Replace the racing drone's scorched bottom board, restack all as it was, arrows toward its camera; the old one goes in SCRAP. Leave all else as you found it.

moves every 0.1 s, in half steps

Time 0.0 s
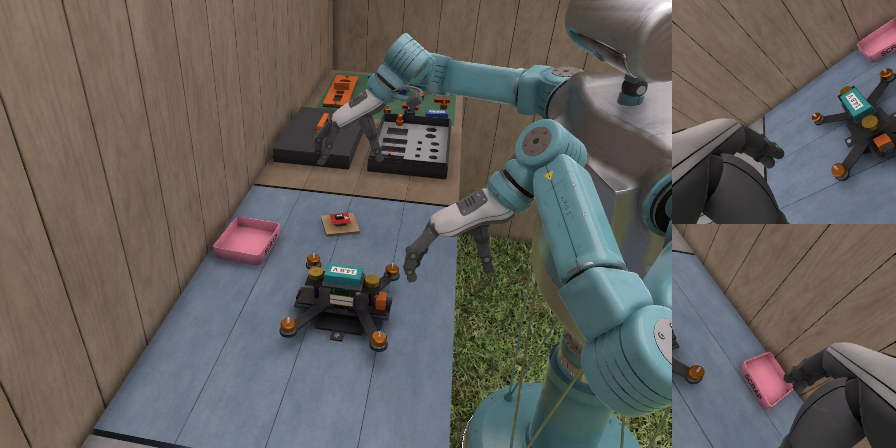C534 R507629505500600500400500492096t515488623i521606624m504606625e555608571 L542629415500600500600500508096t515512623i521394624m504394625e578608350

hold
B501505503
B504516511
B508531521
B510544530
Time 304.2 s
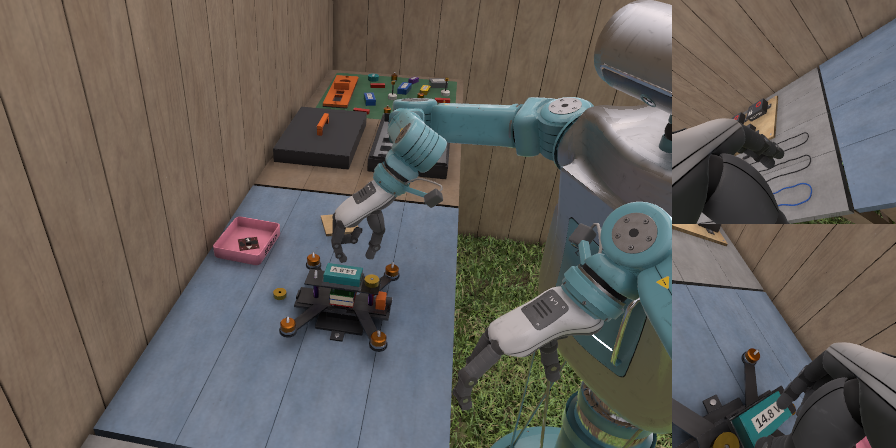C534 R507648450501600500403501477019t515523625i515571625m506544575e541618525 L549629361500600500597500525096t515512623i521394624m504394625e596608303

R434504525500458502500
R432510527500458502500
R432516527500458502500
R432524525500458502500
R432530525500458502500
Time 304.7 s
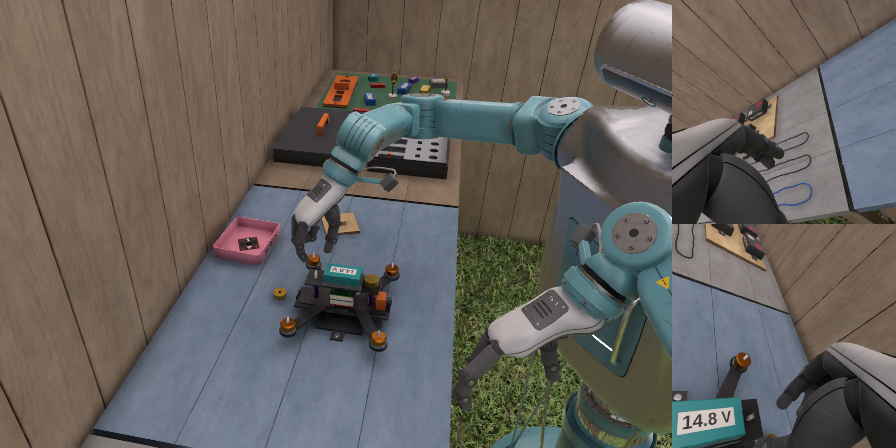C534 R489653457500600501418501442020t515522625i515571625m506544575e545618532 L549629361500600500597500525096t515512623i521394624m504394625e596609303

R432542527500458502500
R432554525500458502500
R440568522500462502500
R449580519500468502500e486524470
R466578513500478502500
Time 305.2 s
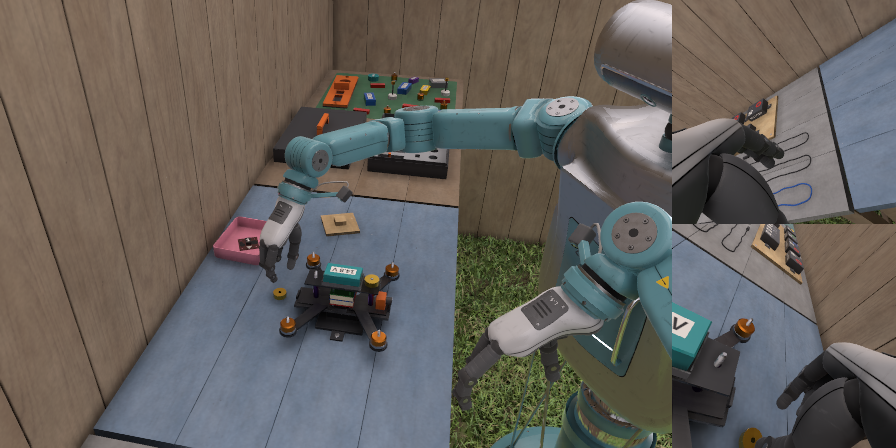C534 R473670462500600500441500419020t515522625i515571625m506544575e543623526 L549629361500600500597500525096t515512623i521394624m504394625e596608303

R483562508502488502500
R495538503
R498518500
hold
R500502500
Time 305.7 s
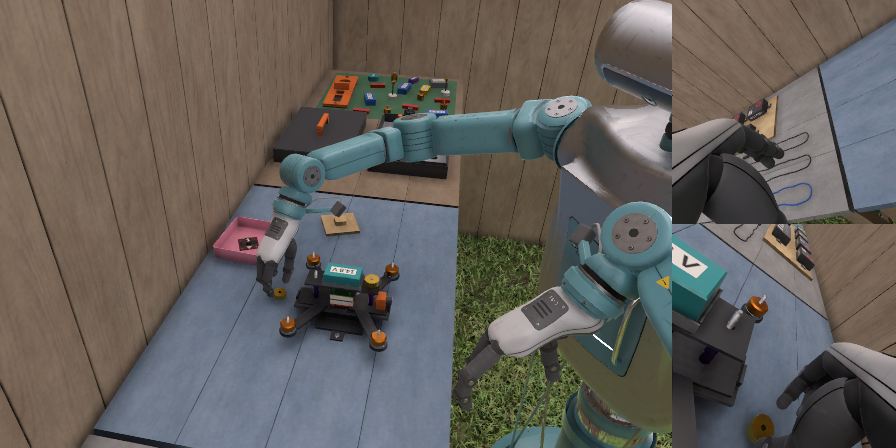C534 R471677463499600500444500417020t515522625i515571625m506544575e542626524 L549629361500600500597500525096t515512623i521394624m504394625e596608303

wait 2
R502510500498500498500
R504518501
R504522501
R502520500
R500514500
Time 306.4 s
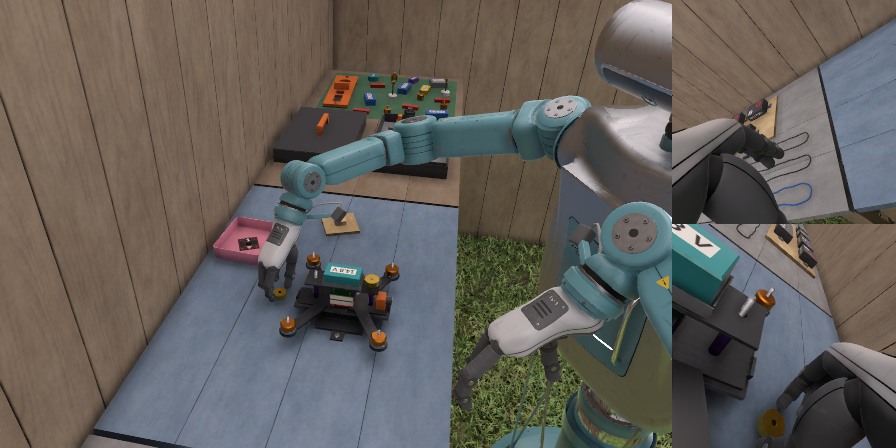C534 R472681463500600500444500417020t515522625i515571625m506544575e543628523 L549629361500600500597500525096t515512623i521394624m504394625e596608303

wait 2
R500500500
Rt500504500i500498500
Rt500506500i500496500
Rt500506500
Rt500506500i500496500
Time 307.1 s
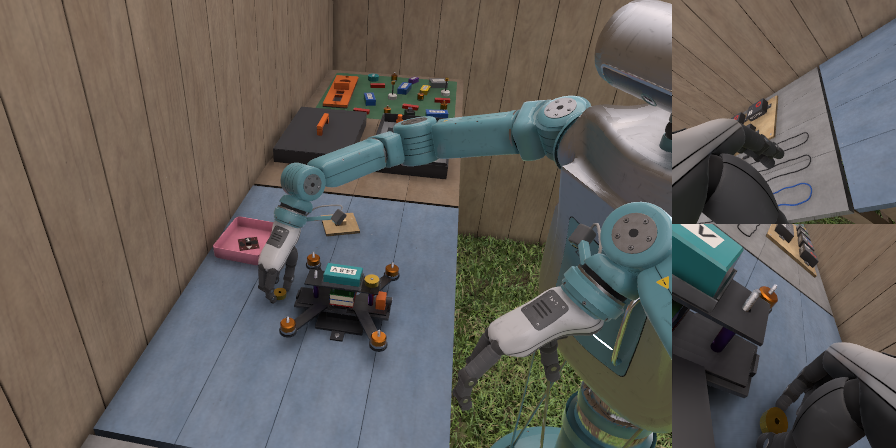C534 R472682463500600500444500417013t515527625i515568625m506544574e543628523 L549629361500600500597500525096t515512623i521394624m504394625e596608303

Rt500505500i500496500
Rt500502500i500496500
Rt500503499i500497499m500500499
Rt501507498i501494498m500500497
R500498500t501511496i501491497
R500486500t501510497m500500497
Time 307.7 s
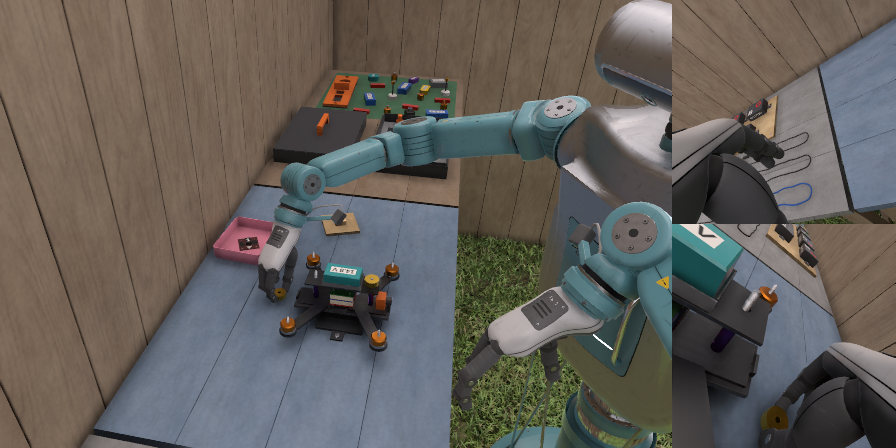C534 R472682463500600500444500417009t515530624i515566625m507544572e543628523 L549629361500600500597500525096t515512623i521394624m504394625e596608303

R502470498500498498500t500510497i501490498m500500497
R509450495500488498500m500500497
R516436490500478500500m500500497
R520432487500472500500
R524438485500466500500m500500497
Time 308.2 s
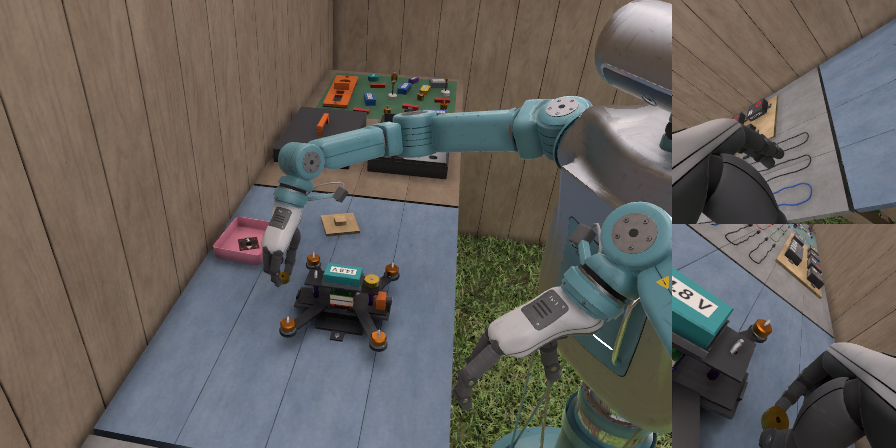C534 R475668461500600500456500410009t515531624i515566625m507544568e542624524 L549629361500600500597500525096t515512623i521394624m504394625e596608303

R527448484500462500500
R527454482500462500500m500500497
R529460482500464498500e489480490
R529464482500464498500t502510497m500500497
R527468484500464500500
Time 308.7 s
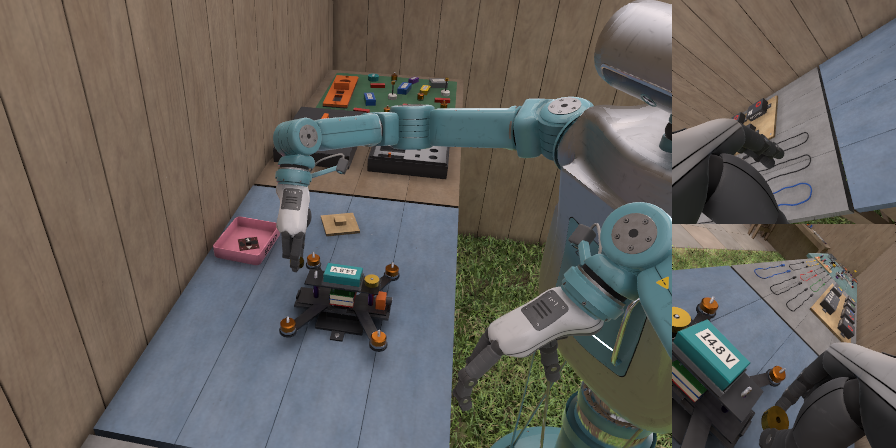C534 R482656457500600500488500401009t515531624i515566625m507544564e539619521 L549629361500600500597500525096t515512623i521394624m504394625e596608303

R527470484498464500500
R527476484498464498500
R524484485500466498500
R520494487500472500500
R516504490500480500500t500509498m500501500
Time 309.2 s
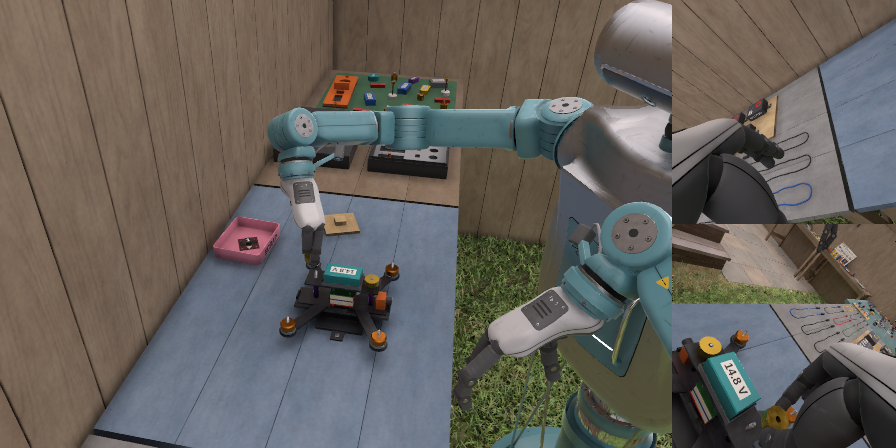C534 R489651452501600500519499402009t515531624i515566625m507544563e536618517 L549629361500600500597500525096t515512623i521394624m504394625e596608303

R509518495500488500500
R504526499
R500520500
R500508500
hold
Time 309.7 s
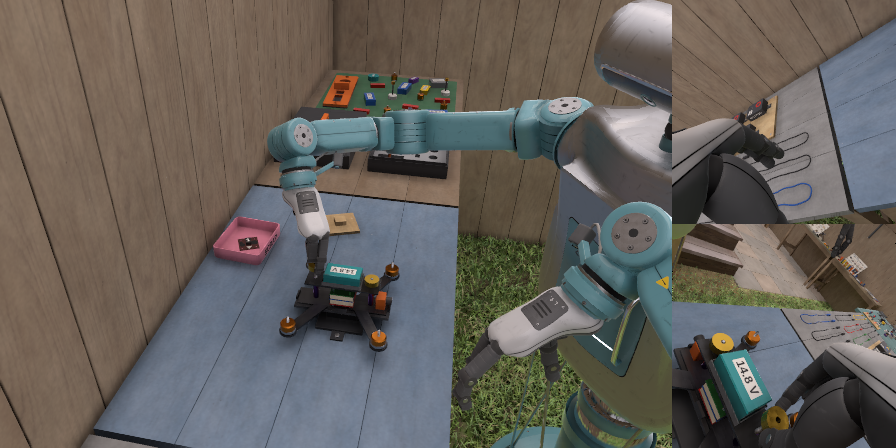C534 R490655452501600500525499403010t515530624i515566625m507545563e536620516 L549629361500600500597500525096t515512623i521394624m504394625e596608303

hold
hold
R501502504
R501504504
R501506504
R500508500
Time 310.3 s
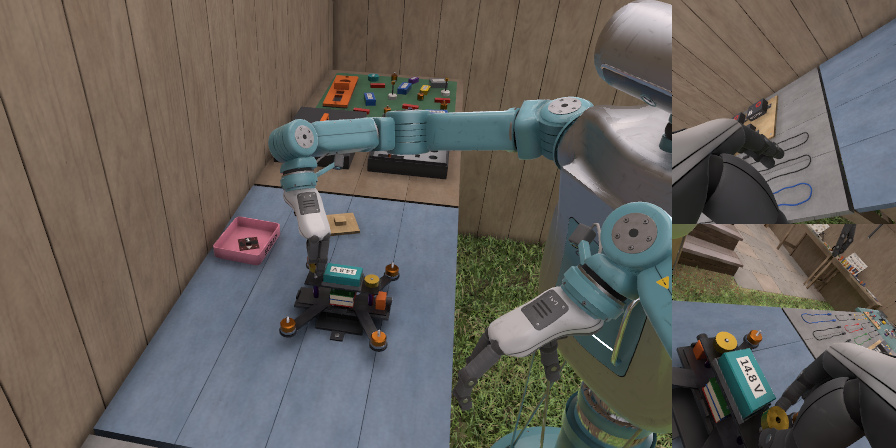C534 R491656453501600500525499403010t515530624i515566625m507545563e537620516 L549629361500600500597500525096t515512623i521394624m504394625e596608303

R500510500
R500510500
R500510500
R500510500
R500510500
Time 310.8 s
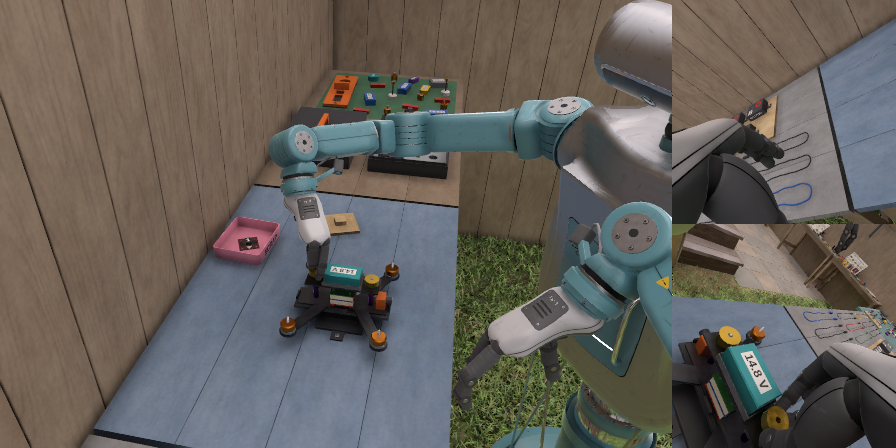C534 R490659452501600500525499403010t515530624i515566625m507545563e537621516 L549629361500600500597500525096t515512623i521394624m504394625e596608303

R500510500
hold
hold
R500500500
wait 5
R500502500500534500500t502514496i503486496
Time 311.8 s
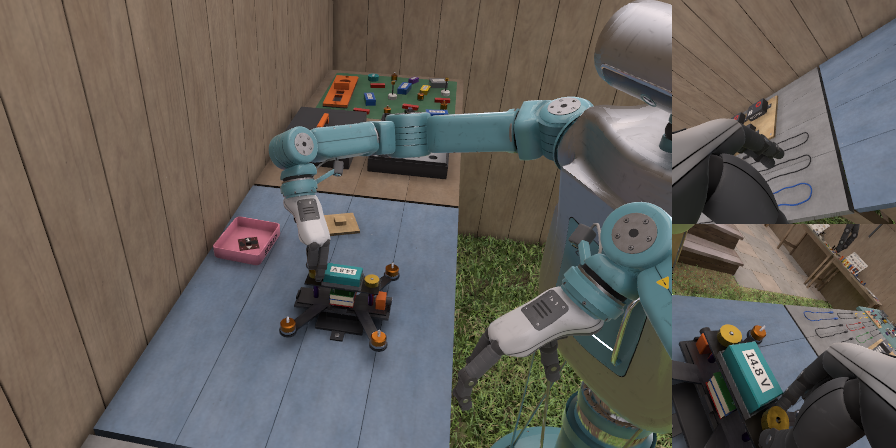C534 R490659452501600499525499403010t515530624i515566625m507545563e537622516 L549629361500600500597500525096t515512623i521394624m504394625e596608303

R500502500502568500500t502515496i503485495
R502500500500582500500
R502502500500584500500
R502502500500584500500
R502500500500578502500
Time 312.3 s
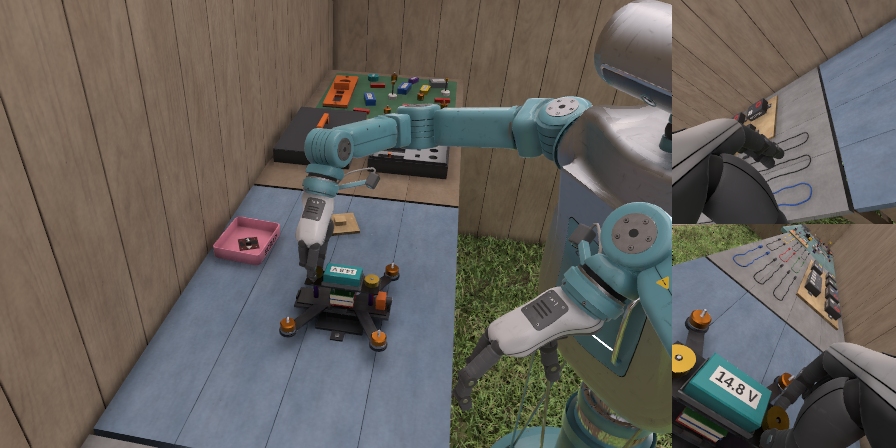C534 R491659452501600500457501410009t513531624i516565625m507545563e544622529 L549629361500600500597500525096t515512623i521394624m504394625e596608303

R500500500498550502500
hold
Rt505515496i501486496
hold
Rt503511497i500489497
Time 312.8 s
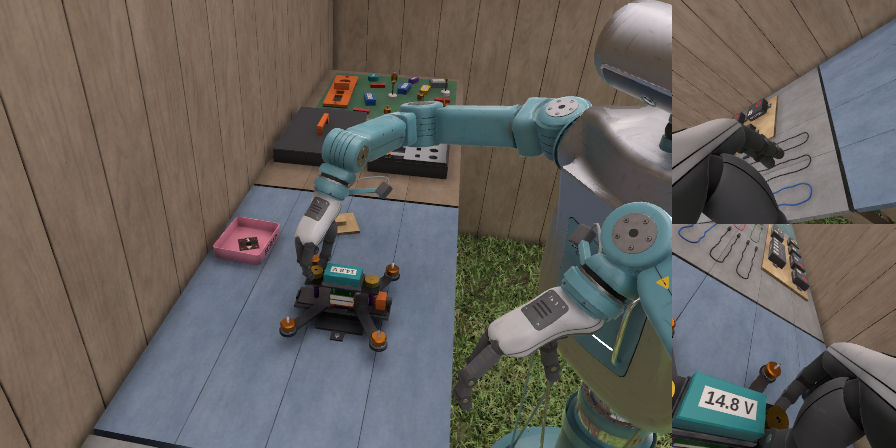C534 R491659452500600499439499421009t515531624i516565625m507545563e546622531 L549629361500600500597500525096t515512623i521394624m504394625e596608303

Rt500504499i501496499
Rt498499500i501500500
Ri501501500
Rt499498500i501502500
Rt500498500i501502500
Rt500498500
Rt500497500i500501500m500500501
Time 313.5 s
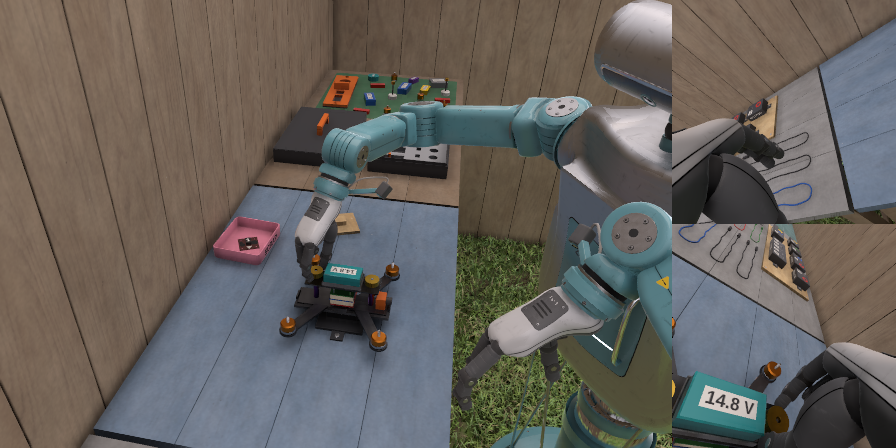C534 R491659452500600499439499421014t514527625i517569625m507545563e546622531 L549629361500600500597500525096t515512623i521394624m504394625e596608303

Rt501497500i499500500m500499505
R500494500m500499506
R500486500i499500500m500500506
R500472500m500500506
R500462500
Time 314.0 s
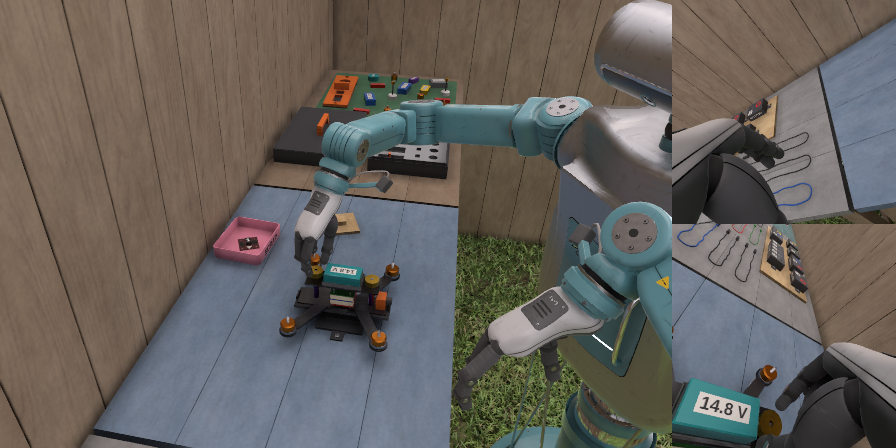C534 R491655452500600499439499421016t515525625i516569625m507544571e545621530 L549629361500600500597500525096t515512623i521394624m504394625e596608303

R500472500m499499503
Ri499501500m499500502
R500498500
Rm500500501
hold
hold
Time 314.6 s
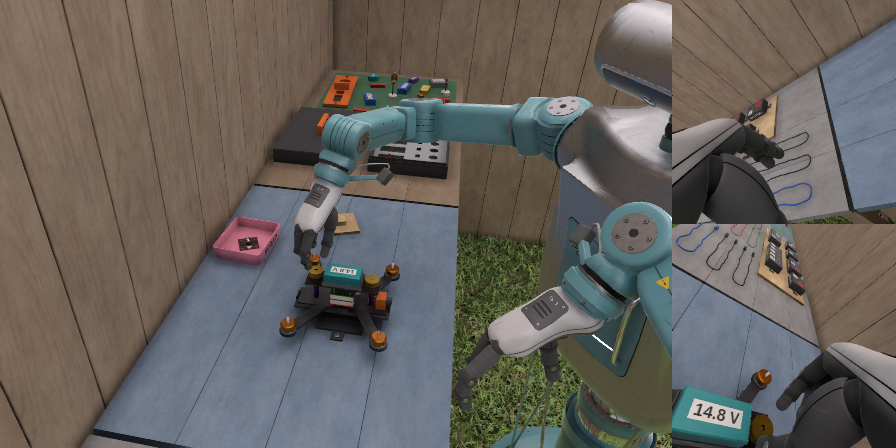C534 R491653452500600499439499421017t515525624i515570625m506543574e545619530 L549629361500600500597500525096t515512623i521394624m504394625e596608303

R500500498502466498500t500506500i500496500
R500500498502430498500
R498500498500416500500i500495500
R498500498500414500500t500505500i500495500
R500500498502414500500t500504500i500495500e465492445
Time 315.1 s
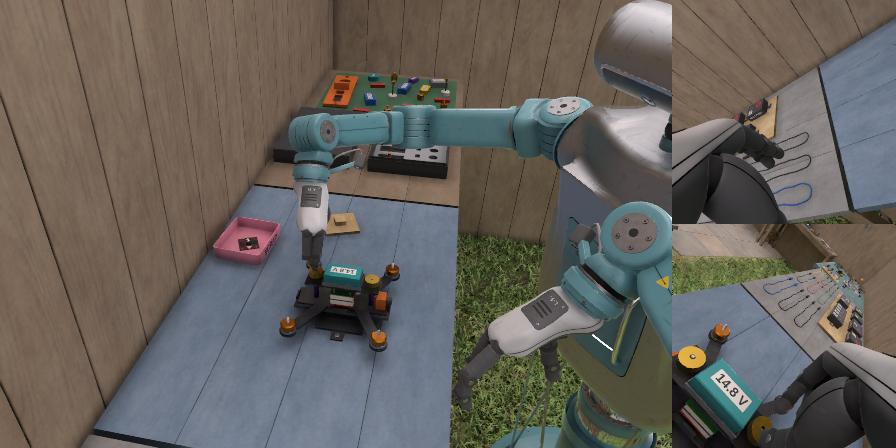C534 R491653452501600501497501400007t515531625i515564625m506543574e540620523 L549629361500600500597500525096t515512623i521394624m504394625e596608303

R500500498502414500500t500505500i500495500
R500500500502414500500t500505500i500495500
R500502500500420502500t500504500i500495500
R498510500500448502500t500502499i500498499
R500516500t501507498i501493498m500500499
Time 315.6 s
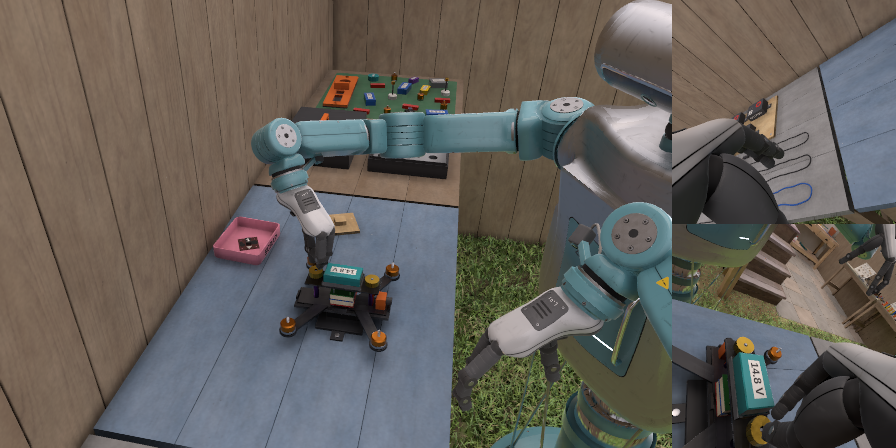C534 R491654452500600501556501417000t515537624i516557625m506543574e532617507 L549629361500600500597500525096t515512623i521394624m504394625e596608303

R500512500t500502499i500498499m500500501
Rt501507498i501493498m500500498
Rt501510497i502490497m500500497
Rt501512496i502488496
Rt500508497i501492497m500500497
Rt499496501i499504501m500500502
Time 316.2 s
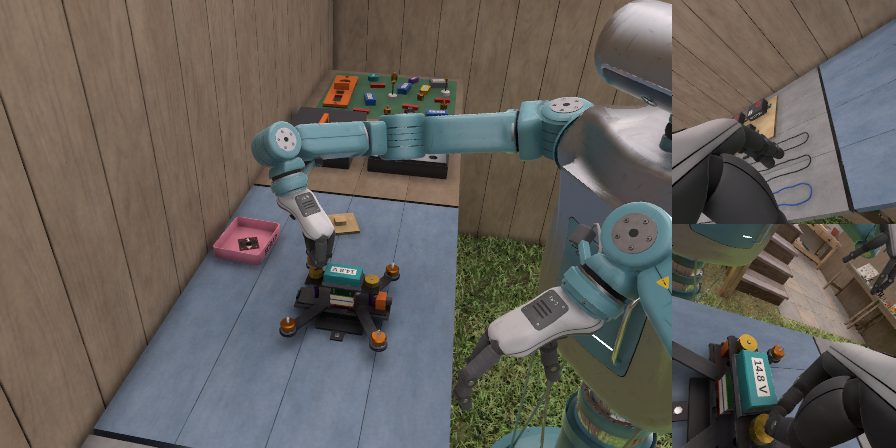C534 R491655452499600501556501417000t515542623i517552624m506543571e532618506 L549629361500600500597500525096t515512623i521394624m504394625e596608303

Rt499495501
Rt500495501
Rt500497501i500502501m500500502
hold
hold
Rt500501500
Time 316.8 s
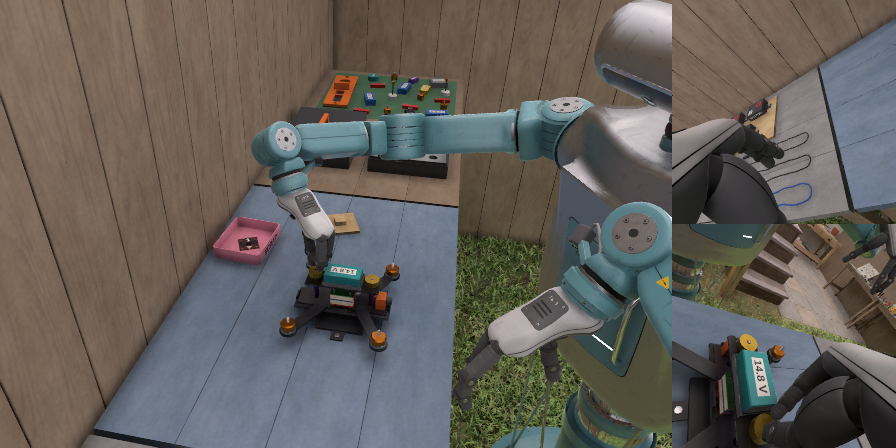C534 R491655452499600501556501417000t515537624i516557626m506543574e532618506 L549629361500600500597500525096t515512623i521394624m504394625e596608303

R500506502
R500514502i500499500
R498516502502526500500
R498512500502572500500e529514569
R498512502502606500500
